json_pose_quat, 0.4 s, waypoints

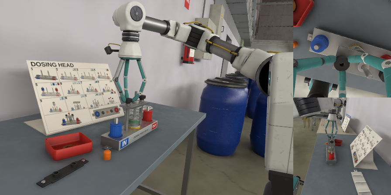R 523 -3 161, 0 -5 -100, -18 -98 5, 26, tips 0 -20 198, 16 10 199, -16 10 199. Base. Camera 113 584 308, 48 -85 -19, -86 -51 9
{"arm": {"position": [0.523, -0.003, 0.161], "rotation": [0.026, 0.996, -0.090, 0.000], "gripper": 0.026, "thumb": [0.000, -0.020, 0.198], "index": [0.016, 0.010, 0.199], "middle": [-0.016, 0.010, 0.199]}, "base": [0.000, 0.000, 0.000]}

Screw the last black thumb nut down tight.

{"arm": {"position": [0.524, -0.003, 0.162], "rotation": [0.022, 0.823, -0.567, 0.018], "gripper": 0.011, "thumb": [0.000, -0.004, 0.193], "index": [-0.006, -0.002, 0.190], "middle": [0.005, -0.004, 0.190]}}
